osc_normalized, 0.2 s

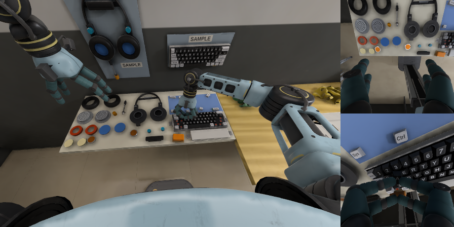R 448 -104 46, -32 14 -94, -40 -92 0, 4, tips 19 -9 110, 19 11 109, -19 7 108, -19 -6 107. L 396 240 302, 0 0 -100, 0 -100 0, 112, tips 19 66 131, 19 -66 131, -19 -66 131, -19 66 131. Camera 126 -5 558, 57 -5 -82, -8 -100 0

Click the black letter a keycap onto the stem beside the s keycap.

[-0.077, 0.033, -0.011, 0.001, -0.002, 0.286, 1.00, 0.000, 0.000, 0.000, 0.000, 0.000, 0.000, 0.000, 0.000, 0.000, 0.000, 0.000, 0.000, -0.001, 0.002, 0.000, 0.000, 0.000, 0.000, -1.00, 0.000, 0.000, 0.000, 0.000, 0.000, 0.000, 0.000, 0.000, 0.000, 0.000, 0.000, 0.000]
